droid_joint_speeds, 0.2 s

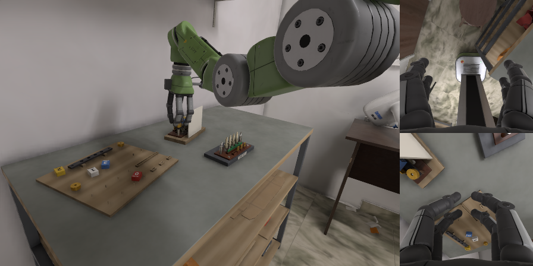R joints 54 -3 58 56 125 145 -57, 355 -553 128, 3 3 -100, -60 80 1, 17, tips 18 -16 147, 18 16 147, -18 16 147, -18 -16 147. L joints -18 -22 83 57 107 162 -145, 452 78 190, 0 0 -100, 0 -100 0, 126, tips 18 74 147, 18 -74 147, -18 -74 147, -18 74 147. Torso joints 812. Base. Camera 190 102 357, 13 -92 -37, -99 -16 6

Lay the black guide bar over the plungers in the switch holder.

[-0.62, 0.38, -0.28, -0.19, 0.08, -0.18, 0.09, 0.87, 0.000, 0.000, 0.000, 0.000, 0.000, 0.000, 0.000, 0.000, 0.000, 0.000, 0.000, 0.000, 0.00, 0.00, 0.00, 0.00, 0.00, 0.00, 0.00, 0.00, 0.000, 0.000, 0.000, 0.000, 0.000, 0.000, 0.000, 0.000, 0.000, 0.000, 0.000, 0.000, 0.000, 0.000, 0.000, 0.00]
